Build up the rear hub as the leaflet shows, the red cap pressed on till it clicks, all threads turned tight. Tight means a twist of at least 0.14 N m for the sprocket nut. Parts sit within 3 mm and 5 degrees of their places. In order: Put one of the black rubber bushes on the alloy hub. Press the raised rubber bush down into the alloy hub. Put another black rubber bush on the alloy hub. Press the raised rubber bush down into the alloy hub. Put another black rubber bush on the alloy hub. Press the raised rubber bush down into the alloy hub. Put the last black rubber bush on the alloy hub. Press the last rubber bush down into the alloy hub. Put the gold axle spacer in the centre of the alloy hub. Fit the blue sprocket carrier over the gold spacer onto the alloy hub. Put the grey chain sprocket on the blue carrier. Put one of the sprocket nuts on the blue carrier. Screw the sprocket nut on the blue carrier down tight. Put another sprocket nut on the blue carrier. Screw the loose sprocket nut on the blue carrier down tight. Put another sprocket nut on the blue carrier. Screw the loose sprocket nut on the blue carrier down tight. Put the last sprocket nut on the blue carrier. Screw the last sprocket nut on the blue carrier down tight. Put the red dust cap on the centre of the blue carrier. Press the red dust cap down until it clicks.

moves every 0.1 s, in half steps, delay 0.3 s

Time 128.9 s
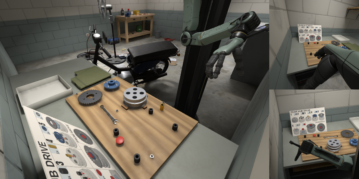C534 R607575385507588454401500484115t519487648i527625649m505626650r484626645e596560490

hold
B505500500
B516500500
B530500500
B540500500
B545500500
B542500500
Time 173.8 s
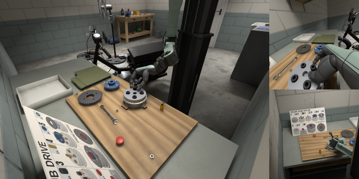C534 R500610415456573448424500565019t520529649i520582650m508551584r487548576e568572512

R501480501511504497500t500503500
R500490500m500500502
Rt500501500
hold
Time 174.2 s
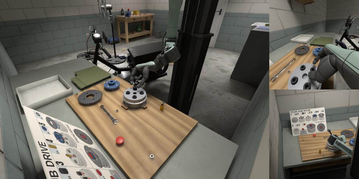C534 R501605416456578456426496567018t519530649i520582650m508552588r487548580e567572507

hold
Rt500503500i500497500
Rt500505500i500495500
Ri500495500
Rt500504500i500495500
Rt500504500i501495500
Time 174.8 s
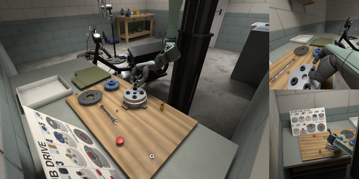C534 R500605415456579457426496567015t520532649i521581650m508553590r487548580e567572506

Rt500504500i501495500
Rt500504500i501495500
Rt500504500i500495500
Rt500504500i500495500
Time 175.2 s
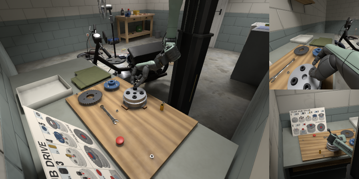C534 R500605415456579457426496567007t520538649i521574650m508553590r487548580e567572506

Rt499504500i500495500
Rt500504500i501495500
Rt500505500i501495500
Rt500505500
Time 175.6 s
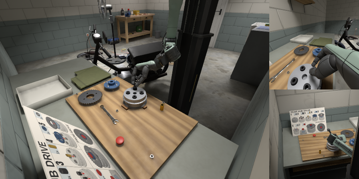C534 R500605415456579457426496567000t520543649i522568650m508553590r487548580e567572506

Rt500505500i500497500
R500508500t501510496i502488496m500500499r500500499
R500524500t503525489i505473488m500499496r500500497
R501536501t501508498i501493498r500500496
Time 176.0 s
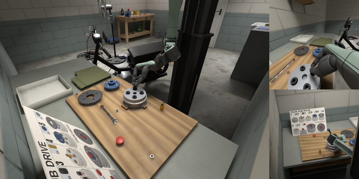C534 R500605415456579457426496567000t520547649i522564651m508553590r487548580e567572506

R500546503t500508498m500500496
R496556501t499516495i502487495m500500496r500500497
R496562501t500521492i503482492m500500496r500500497
R494560500t501533485i506468484m500500496r500500497
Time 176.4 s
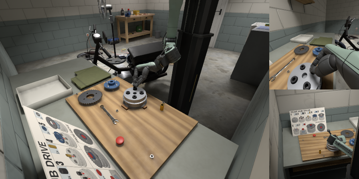C534 R501607415456578455426496567000t521548649i523561650m508552586r487548576e567572507

R494554500t503544476i510455473m500500496r500501497
Rm500500496r500501497
Rt500536481i507462479r500501497
Rt499529486i505468484m500501498r500501498
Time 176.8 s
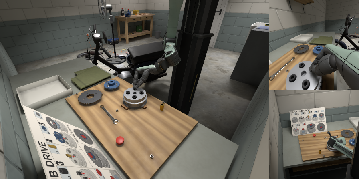C534 R501611416454576454426496567000t524550648i523562651m508552581r487548573e567572508

R493538499t498524488i504473487m500501500r500501500
R492514497t496505496i500493496m500500505r500499504
R499490493506496494500t494483500i497516500m500498509r500499507
R509472489503488497500t495476501i497523500m500499509r500499507
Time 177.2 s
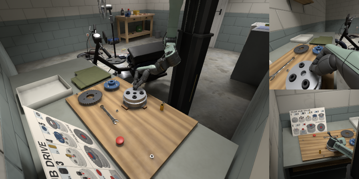C534 R501611416454576454426496567000t525551648i524562651m508553578r487550569e567572508

R527464482500478500500i497523500m500500507r500499506
R545474475499470499500m500500503
R554490469499466499500m500501502r500500502
R552500465497466500500
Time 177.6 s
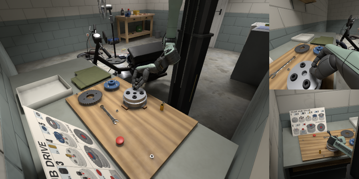C534 R502607414459578453422496562013t520533649i521579650m508552587r487549577e567572510

R554506463496466499500
R554508463497464497500
R555508465497464497500
R554512466497464497500
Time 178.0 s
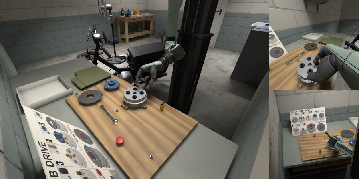C534 R515605406472578444409497541026t520525649i519588650m508552589r487548580e565571515

R551516466499464499500
R550520465499464499500
R544524470497468497500
R531526480497476497500
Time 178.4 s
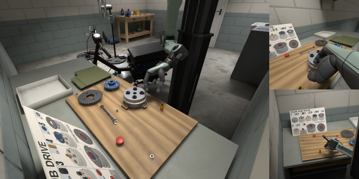C534 R527607398489577438401499515026t520525649i519588650m508552590r487549580e564570518

R516522490499484499500
hold
R500502500
hold
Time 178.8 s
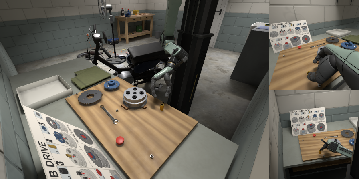C534 R536612392503577436400500495026t520525649i519588650m508552590r487549580e564570520

hold
R500520489t500506499i500497500
R501540479t500508499i500496500
R501544476t500507500
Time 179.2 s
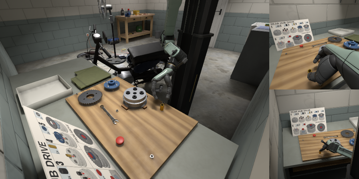C534 R536613392504577436400500493026t520525649i519588650m508552590r487549580e564570520

R501536482i501496500
R501520490t500502500i501496500
Rt500504500i501496500
Rt500504500i500496500
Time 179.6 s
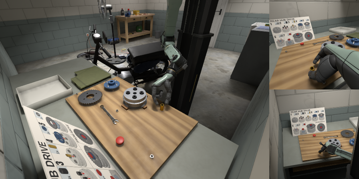C534 R537621387504577436400500493017t520533649i520584650m508552590r487549580e564571515

Rt500504500i500496500
Rt500504500i500496500
Rt499504500i500496500
Rt499504500i500496500
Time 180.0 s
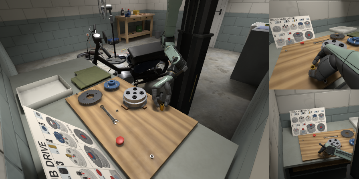C534 R537622387504577436400500493010t520537649i521579650m508552590r487549580e564571515

Rt499504500i500496500
Rt500502499i500499499
Rt501507498i501494498m500500498r500500498
R500498500500498500500t502511496i502490497m500499496r500500496
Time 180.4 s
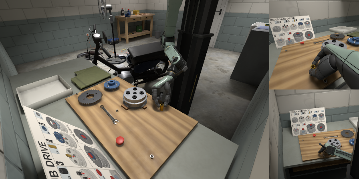C534 R537622387504577436400500493006t519540649i521576650m508553590r487549580e564571515

R499486499t502512496i502488497
R494472497500496500500m500500496r500500496
R476456490501488499500t501511497m500500496r500500497
R456448484501480499500m500500496r500500497
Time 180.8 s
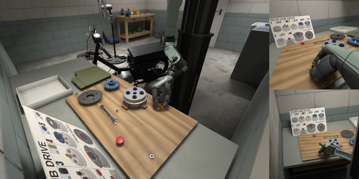C534 R537621387505577436400500492003t520541648i521575650m508552586r487549576e564571515

R443450486500480500500m500500496r500501497
R438456491500480500500
R436460496500480500500m500500496r500501497
R436464504500480500500
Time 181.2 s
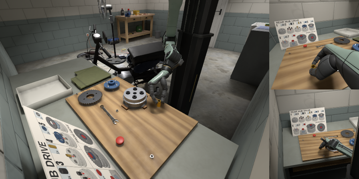C534 R529611385513577438402501480003t519541648i521574650m508552582r487549572e569571514

R438470514500482500500m500500497r500501497
R438474523499482501500
R443480534501480501500m500501498r500501498
R446482542501480501500
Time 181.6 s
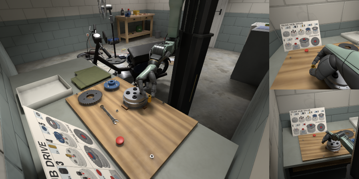C534 R515603386523577440406502466003t519541648i521574650m508552578r487550569e572572507

R450488552500480500500
R457500562500478500500
R469512559500480500500
R482526544501484501500
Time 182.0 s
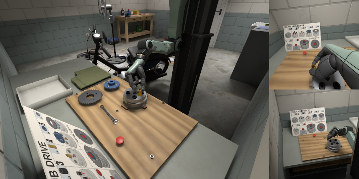C534 R504599395532577445412501452004t519541648i521575650m508553576r487551567e573573501

R491526525501488501500
hold
R499502501
R500500500501500499500
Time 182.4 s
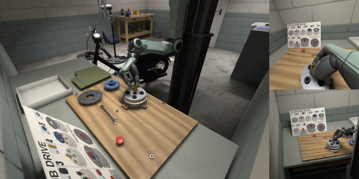C534 R499603405538577449419501441004t519541648i521575650m508553576r487551567e573573499

hold
hold
R501514499
R501528499
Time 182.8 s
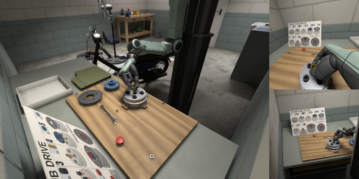C534 R499604405539577450420502440004t519541648i521575650m508553576r487551567e572573498

R503534500t502511497m500501500r500501500
R500532500501500501500
R500520500
hold
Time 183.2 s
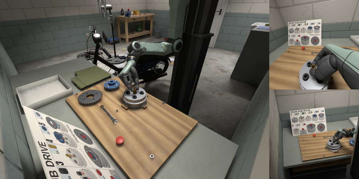C534 R499609405539577450420502440004t519541648i521575650m508553576r487551567e573573499

hold
R500504500t501509498i501492498
Rt500503499i500497499
Rt499500500i500501500
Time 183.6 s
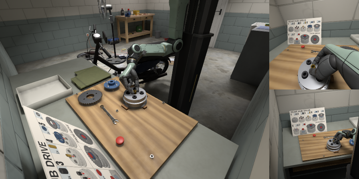C534 R499611405539577450420502440004t521541648i521575650m508554576r487552567e573573499

Rt499499500
Rt499499500i500501500
Ri500501500
Rt499496500i499503500
Rt499495500i499505500
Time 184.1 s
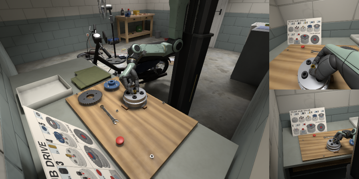C534 R499611405539577450420502440006t521540649i521576650m508554576r487552567e573573499

Rt499494500i499505500
Rt499495500i499505500
R501500501t499496500i499505501
R501486501
R500472500t498497500i499504501m500498514r500496512
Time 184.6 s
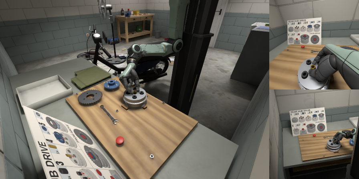C534 R499611405539577450420502440011t521536648i521578649m508554576r487552567e573573499

R499466499t499500500i500499500
R500468500t500506499i501494499m500499510r500498509
R500482500t500500501i500498500m500501503r500500503
R500494500t500501500i500498500
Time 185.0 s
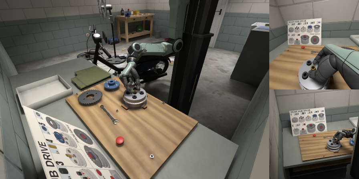C534 R499607405539578450420502441016t520532648i520583650m508552583r487549573e573573499

Rt499497501r500500501
hold
hold
Rt500494501i500506501m499500504
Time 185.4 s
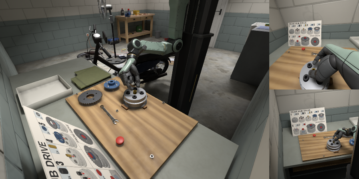C534 R499604405539578450420502440014t519533649i520580650m508552589r487548580e572573498

Rt500482502i500520503m498503523
Rt500469501i506533502m497526549
Rt501465499i509535499m498563554
Rt501474498i508524497m501561536
Rt500486498i505513497m502541511
Rt500492498m503520500
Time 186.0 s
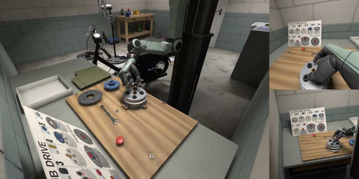C534 R499604405539578450420502440056t519510651i523606653m506564628r487548580e572573498

Ri501503499m501511499
Rt500497499
R496496504501500501500t500502501i500498501m500497500
R480482520508504506500t500507501i500494501m500492500
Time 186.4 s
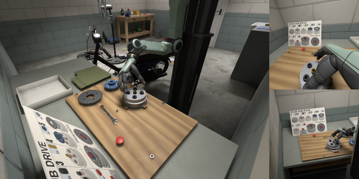C534 R499604405539578450420502440115t520489648i530624650m508621650r487548580e572573498

R462472538517510511500t500510501i500491500m500489500
R443478554523514517500t500511501i501490500m500489500
R432490565527516518500i501491499m500489500
R426500571530516518500t500506500i500490500m500489500
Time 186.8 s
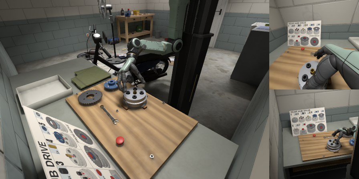C534 R496601408535581453418502442109t520491648i530620651m508619650r487548580e572573498

R426508571531516517500i500490500m500495500
R426514571531516517500t499502498i500495500m500495500
R426520568531516517500t499505499i500495500m500496500
R428526566533516516500t500504500
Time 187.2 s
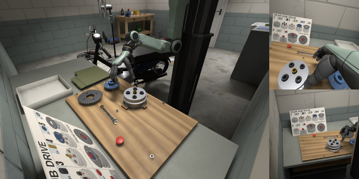C534 R481600423519592467412501453084t520503650i531607650m508605650r487548580e568573495

R433532561533514513500t500504500i500498500
R448538547528512511500t500505500
R466538531521510510500
R484524516511506506500t500502500i500498500m500499500
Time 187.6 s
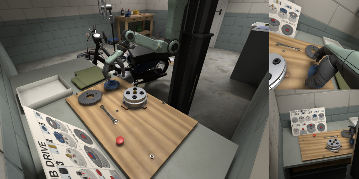C534 R464605439506599487407501464075t519507649i531601650m508601650r487548580e563573493

Rt500506500i500496500m500497499r500500498
R500500500501500501500t500501500i500501500m500501500r500500501
Ri500502500m500501500r500500501
R500504500t500501500i500498500m500498500r500500501
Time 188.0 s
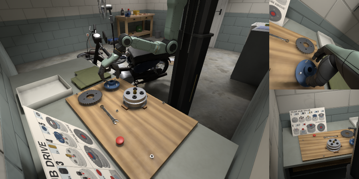C534 R458612445501600499405500470070t519511649i531600650m508600650r487548580e562573493

R501520499t500505500i500495500m500495500
R501534499t500505500
R500536500t500504500i500495500m500495500
R500528500t500504500i500495500m500495500
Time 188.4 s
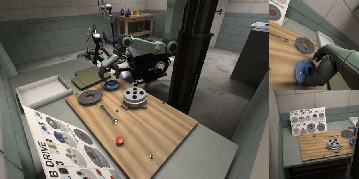C534 R458612445500600500405500470067t519513649i531599650m508599650r487548580e563573493

R500516500t500504500i500495500m500495500
R500506500t500504500i500495500m500495500
Rt500504500i500495500m500495500
Rt500504500i500495500m500495500
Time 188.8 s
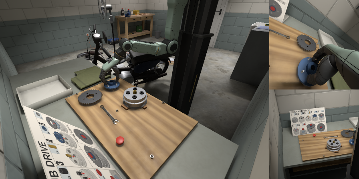C534 R458619445500600500405500470054t520519649i531592650m508592650r487548580e563573493

Rt500504500i500495500m500495500
Rt500505500i500495500m500495500
Rt500499500i500498500m500495500
Rt500508499i500496499m500497499r500500499
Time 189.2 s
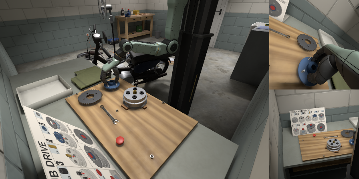C534 R458620445500600500405500470044t520523649i531586650m508586650r487548580e563573493

Rt501520496i499491498m500493497r500500497
Rt503532491i498486496m500488495r500500496
R500496500t503532491i498486496m500487495
R503480497500502500500t503533491i498483496m500485495r500500496
R508462492500504500500t503532491
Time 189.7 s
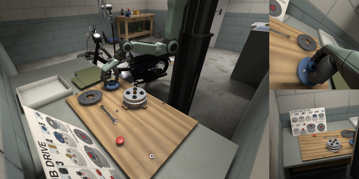C534 R458620445500600500405500470039t520526649i531583650m508583649r487548577e563573493

R527448473500508500500r500500497
R545438455501512501500r500501497
R558438439501514501500
R567444431500514500500r500501497
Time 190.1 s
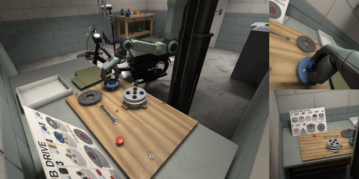C534 R461613443500600500404500473038t520526649i531583650m508583650r487548573e564573493

R571450427499516499500
R572456428499516499500r500501497
R574462427500516497500
R574470424500514497500
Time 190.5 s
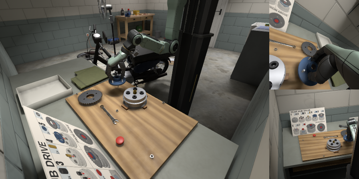C534 R475601428499600500401499484038t520526649i531583650m508583650r487550570e564573493

R575482422499514499500r500502499
R571496427499514499500
R552516448500512497500
R530528470500508497500
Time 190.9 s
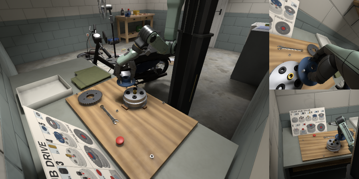C534 R491595412499600500400499496038t520526649i531583650m508583650r487551568e560573486

R513520487
R503506497500502500500
R500498500
hold
